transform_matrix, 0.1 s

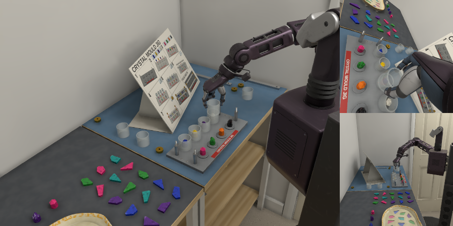R 440 43 130, 0 0 -100, 23 97 0, 28, tips 13 10 104, 12 64 105, 5 38 53, -8 35 48, -18 34 44. Base. Camera -375 555 759, 76 -32 -57, -42 -90 -6
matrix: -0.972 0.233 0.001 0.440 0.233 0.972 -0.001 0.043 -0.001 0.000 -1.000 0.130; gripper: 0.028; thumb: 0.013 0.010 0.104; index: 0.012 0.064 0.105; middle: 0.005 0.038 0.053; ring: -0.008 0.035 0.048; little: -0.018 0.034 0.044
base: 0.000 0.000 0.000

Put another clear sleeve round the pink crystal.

matrix: -0.990 0.139 0.001 0.400 0.139 0.990 0.000 0.082 -0.001 0.000 -1.000 0.131; gripper: 0.013; thumb: 0.013 0.021 0.103; index: 0.013 0.055 0.103; ring: -0.008 0.034 0.048; little: -0.017 0.033 0.044
